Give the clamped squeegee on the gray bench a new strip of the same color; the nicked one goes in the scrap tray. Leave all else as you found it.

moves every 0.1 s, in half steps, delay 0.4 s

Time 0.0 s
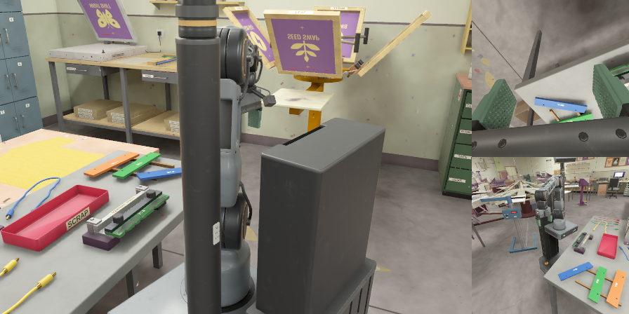C522 R504586513500600501438500422094e492524430

hold
B500500497
B499500491
B498500480
B498500470
B498500461
B497500453
R503500500 B496500445
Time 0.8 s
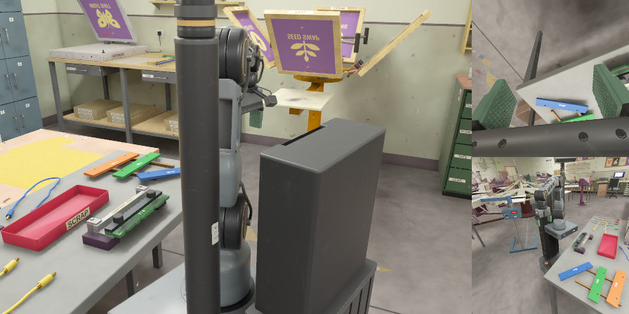C522 R505586513500600501436500423094e492524430

B495500439
B494500433
B494500428
B494500423
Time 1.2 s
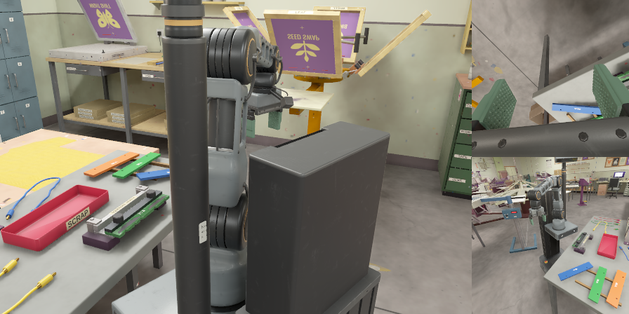C522 R519586511500600501427500432094e495524431

R500500500 B494500421
B494500420
B494501419
B494501418
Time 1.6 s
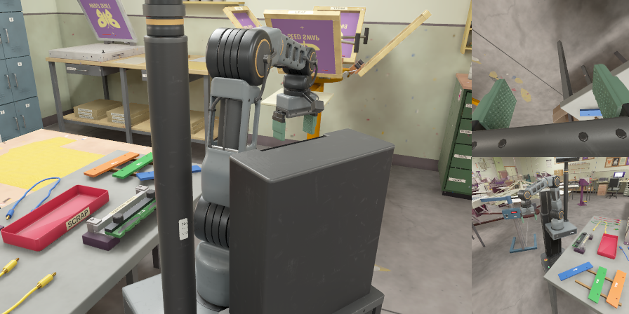C522 R541586504500600501415500448094e500524430

B494501421
B494501425
B495501430
B495501434
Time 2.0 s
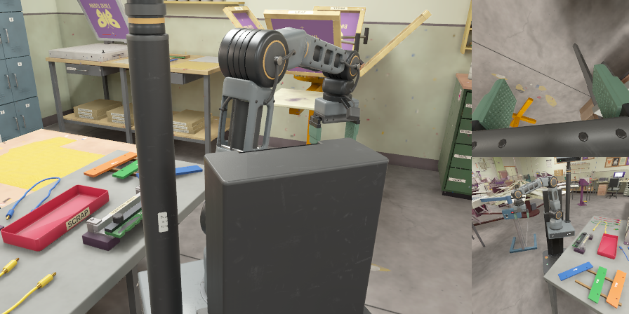C522 R564586490500600501405500470094e507524428

B496500441
B496500448
B497500457
B497500465
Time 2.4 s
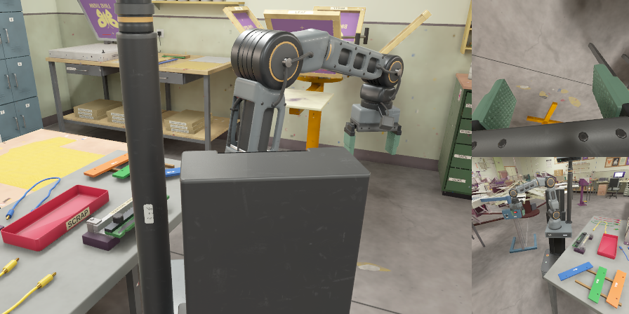C522 R582586472500600501400500492094e512524425

R498500501 B498500474
B499500483
B500500492
B506500492
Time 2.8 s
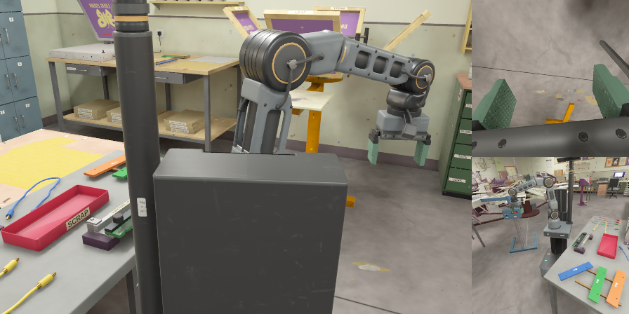C522 R591586458500600501400500507094e515524422

B517500481
B530499464
B542498449
B551497438
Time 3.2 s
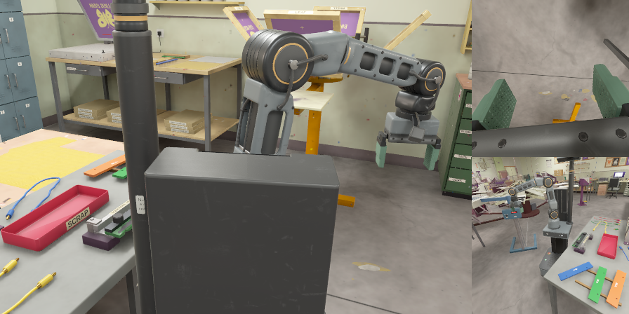C522 R593586454500600501401500512094e516524421

R501500502 B557497432
B561496429
R502500499 B561496430
B557496434
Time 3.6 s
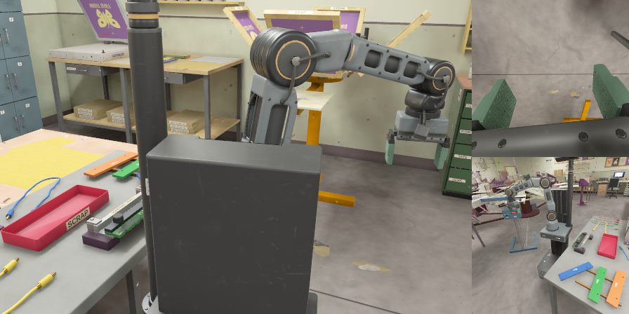C522 R601586458501600501403500523094e520524431

B550497442
B542498452
R500500500 B531499465
B518499479
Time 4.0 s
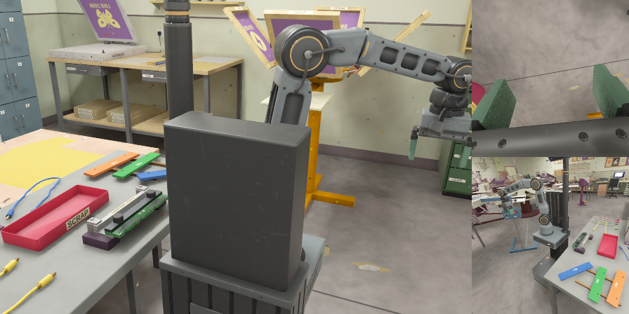C522 R617586462501600500410500543094e531524453

B506500494
R497498500 B500500506
B499500514
B500500521
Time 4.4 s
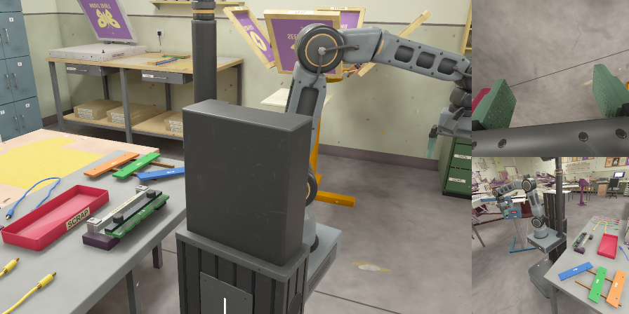C522 R627586463500600500417500555094e542524467

B501500528
B501500536
B501500542
B501500549
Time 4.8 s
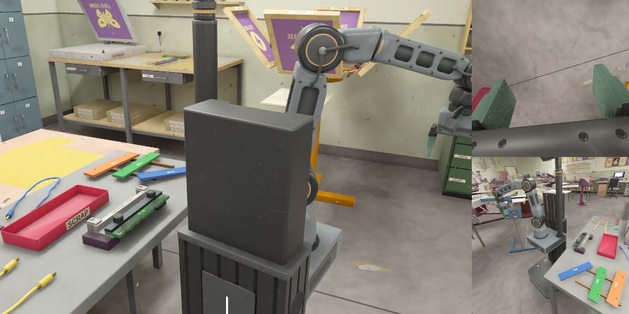C522 R627586466501600500415500553094e543524468

B502500554
R500500503 B502500560
B502500565
B502500570
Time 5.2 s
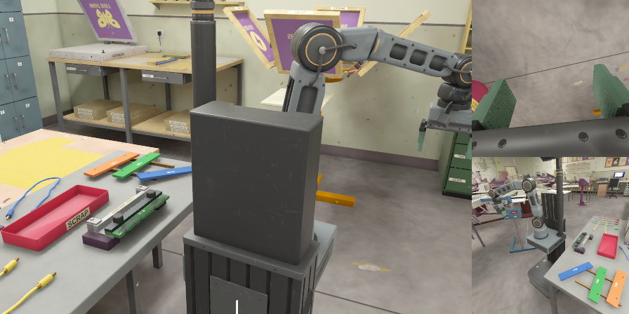C522 R625586477501600500410500543094e542524470

B502500574
B502500577
B502500580
B502500582
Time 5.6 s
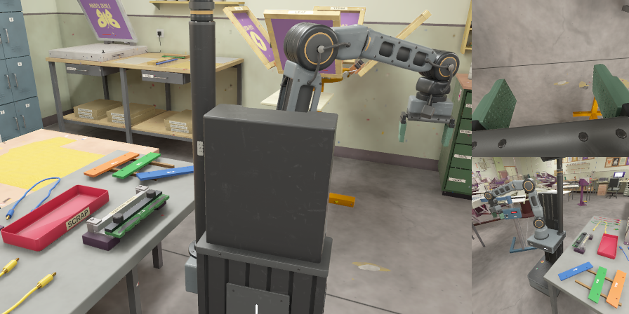C522 R620586497500600500403500526094e539524474

B502500584
B503500585
B503500584
B502500583
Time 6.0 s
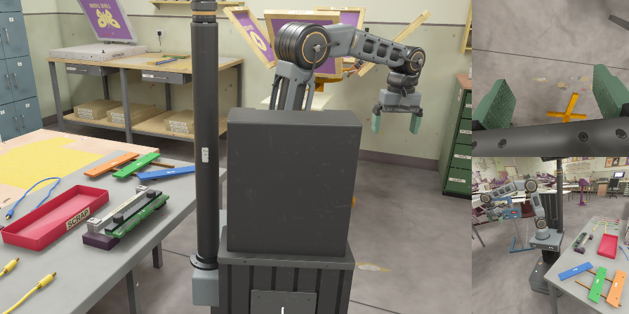C522 R608586518500600501400500503094e535524477

B502500582
B502500580
B502500577
B502500573
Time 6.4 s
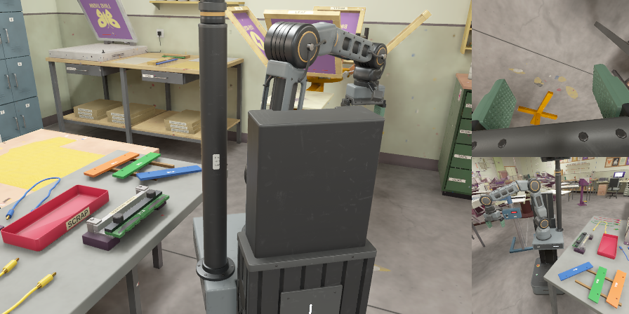C522 R590586538500600501403500477094e530524480

B502500570
B502500565
B502500560
B502500554
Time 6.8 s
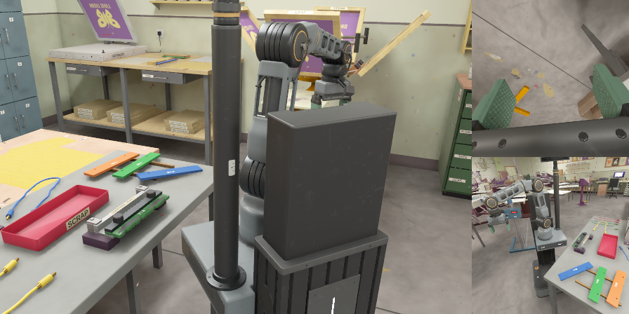C522 R570586551500600501411500455094e525524481

B501500548
B501500541
R502500499 B501500534
B501499527
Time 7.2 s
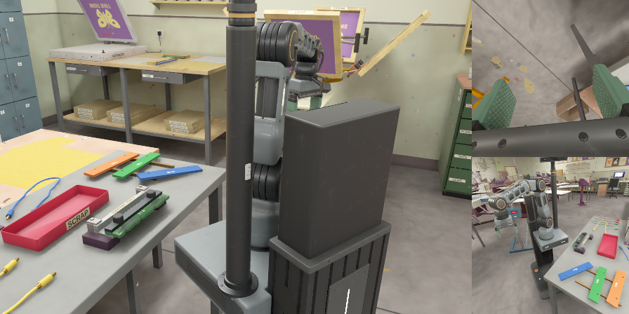C522 R551586559500600501421500439094e520524481

B501499519
B501499511
R501500502 B500499505
hold
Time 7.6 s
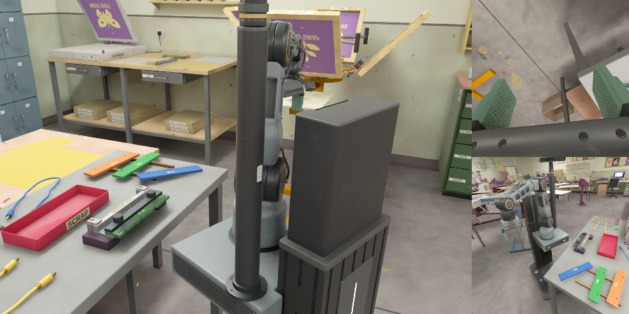C522 R539586561500600501429500430094e517524480

R502500499
hold
hold
R483504495500506500460 B500500500
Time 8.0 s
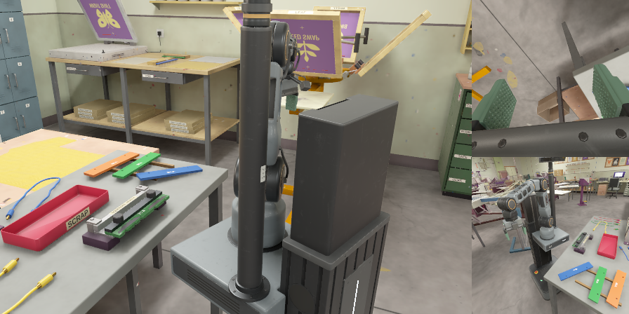C522 R536586562500600501431500428094e516524480

R461508492500512500460
R433512486500520500460
R412518482500528500460
R396522478500534500463
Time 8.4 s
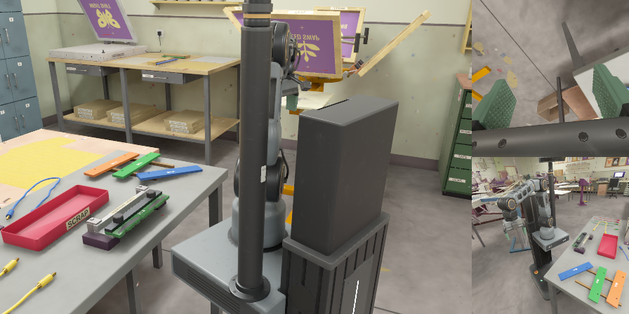C522 R535586562500600501431500428094e517524480

R388524474500536500500
R385524471500538500500
R384524466500538500500
R387524459501538502500
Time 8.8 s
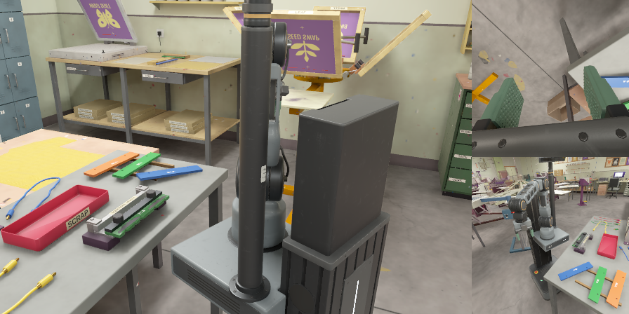C522 R519590559500600501419501441070e515524476

R390526451500538503500
R393526442500538503500
R398524435498538501500
R405524427500540500500
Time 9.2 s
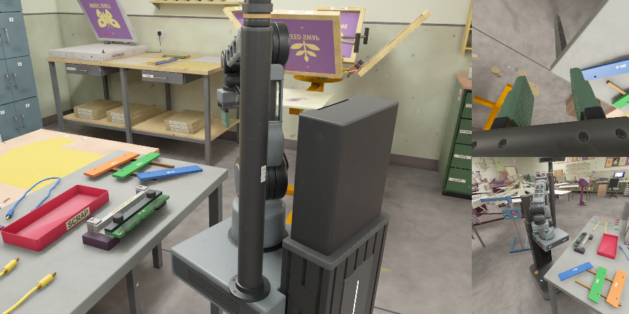C522 R495595552501600501406501466046e514524473

R410524421501538502500
R413524416500538503500
R418526412498538501500
R421530412498538501500
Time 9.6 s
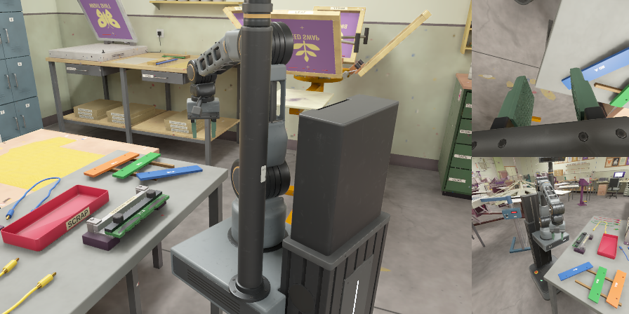C522 R472600539501600500400501494046e514524471

R424536413498538501500
R434544422498536501500
R446550438501530502500
R463548460501524502500
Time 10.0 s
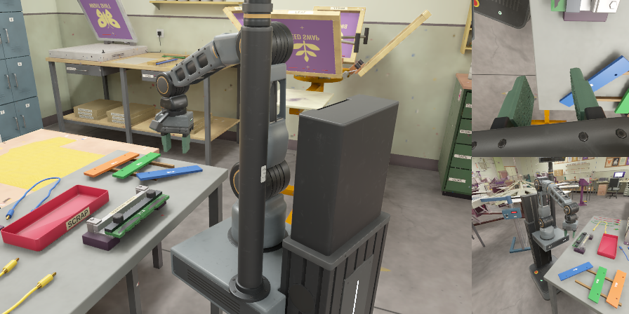C522 R453606521501600500403501523046e514524471

R482540481498516501500
R495524494
hold
hold
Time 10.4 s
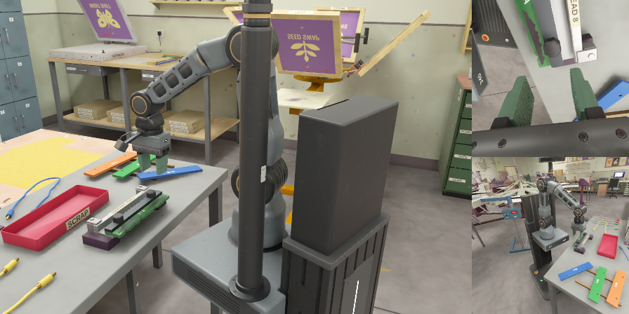C522 R440616505501600501411500546046e508524474

hold
R498510501500540500496
R498522501500580500500
R498530501500596500500
R498530501501602502500
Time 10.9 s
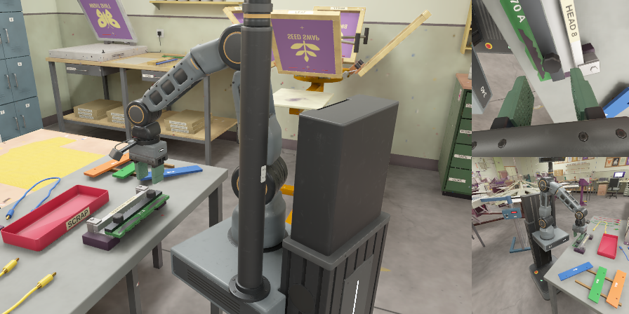C522 R439620504500600500414500550046e504524476

R498530501503602500500
R500530500500596500500
R500528500500570500500
R501524502500540500500
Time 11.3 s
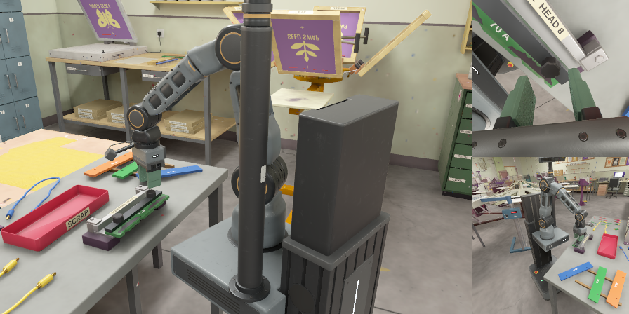C522 R439624504500600499447501585042e502525477

R500514500500518500500
R500504500
hold
hold
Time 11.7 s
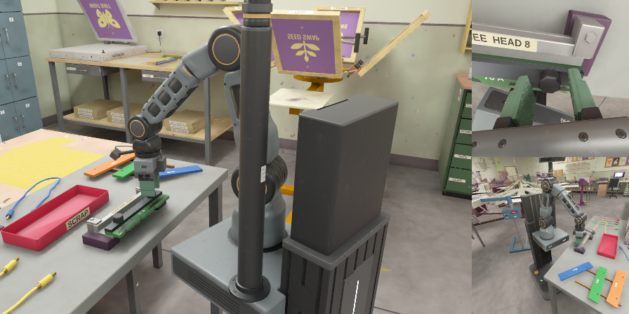C522 R438630504500600500511500599042e498526479

R500500500500500500460
R500500500500500500460
R500500500500500500460
hold
R500500500500500500466
hold
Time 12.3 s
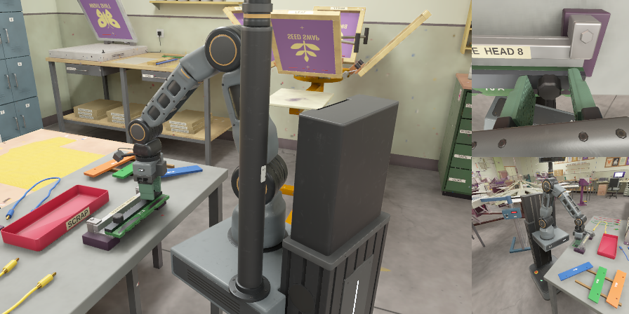C522 R438632504500600500519500598042e496526479

R500500503500490500500
R500500500500450500500
R500500500500406500500
R500500500500384500500
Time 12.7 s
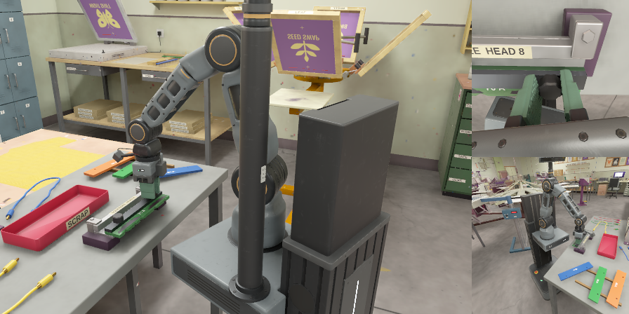C522 R438632504500600500519500598026e496526479

R500500500500380500500
R500500500500380500500
R500500500500380500500
R500500500500380500500
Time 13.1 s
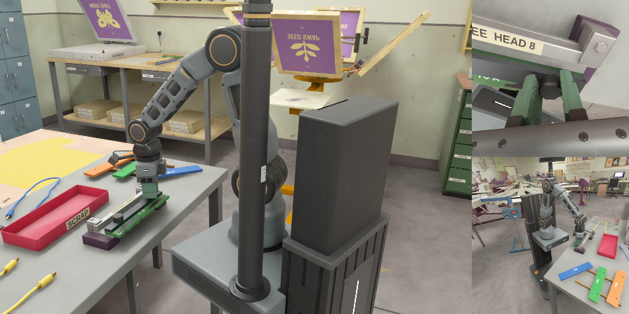C522 R438632504500600500483500599025e497526479

R500500500499380498500
R500500500499380498500
R500500500499380498500
R500500500499382498500
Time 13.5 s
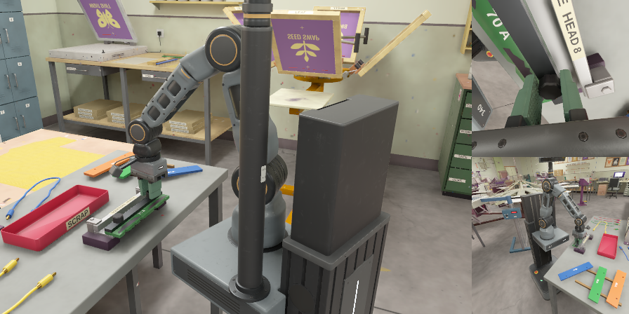C522 R438632504500600500412500548025e497526479

R498500501499380498500
R498500501499380498500
R498500501499380498500
R498500501500380497500
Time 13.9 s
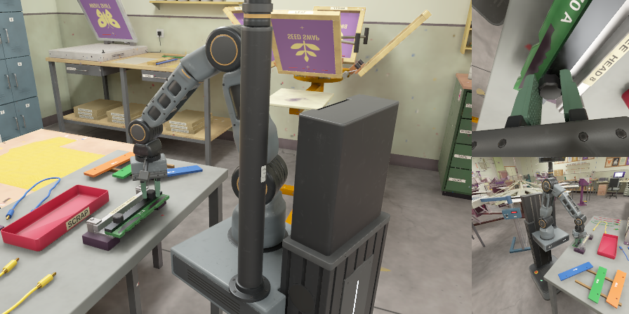C522 R438632504499600500408500461025e497526479

R498500501500380497500
R498500501500382500500
R498500501500382500500
R500500500500380500500
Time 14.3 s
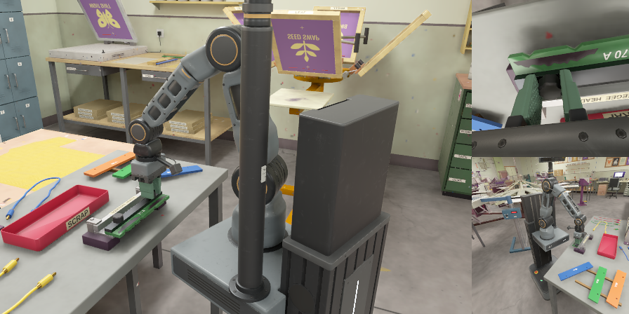C522 R439632504499600500473500404025e497526479

R500500500500380500500
R500500500500380500500
R500500500499380498500
R500500500499380498500
